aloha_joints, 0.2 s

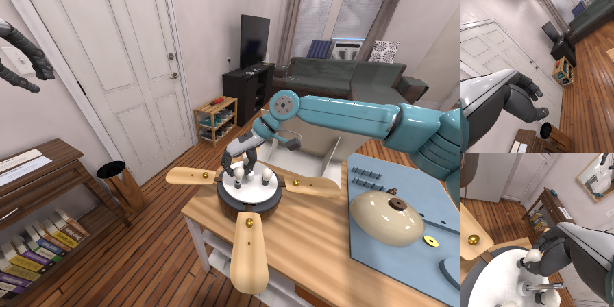R joints 107 28 -95 87 121 -58 -41, 502 -27 208, -1 1 -100, -6 100 1, 29, tips 16 25 124, 21 68 125, 5 69 125. L joints 141 75 -90 109 80 -79 36, 507 388 466, 34 1 -94, -94 -5 -34, 26, tips 15 -26 124, 21 -68 125, 5 -68 125. Torso joints 259. Base. Head 0 39. Camera 173 0 545, 78 0 -63, 0 -100 0
[2.468, 1.315, -1.563, 1.897, 1.392, -1.378, 0.637, 0.28, 0.015, -0.026, 0.124, 0.021, -0.068, 0.125, 0.005, -0.068, 0.125, 1.859, 0.484, -1.666, 1.521, 2.103, -1.020, -0.720, 0.30, 0.016, 0.025, 0.124, 0.021, 0.068, 0.125, 0.005, 0.069, 0.125, 0.259, 0.000, 0.000, 0.000, 0.000, 0.681]

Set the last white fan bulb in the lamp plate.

[2.468, 1.315, -1.563, 1.897, 1.392, -1.378, 0.637, 0.27, 0.015, -0.026, 0.124, 0.021, -0.068, 0.125, 0.005, -0.067, 0.125, 1.848, 0.484, -1.669, 1.523, 2.095, -1.012, -0.722, 0.14, 0.016, 0.037, 0.121, 0.021, 0.059, 0.123, 0.004, 0.064, 0.123, 0.259, 0.000, 0.000, 0.000, -0.001, 0.682]
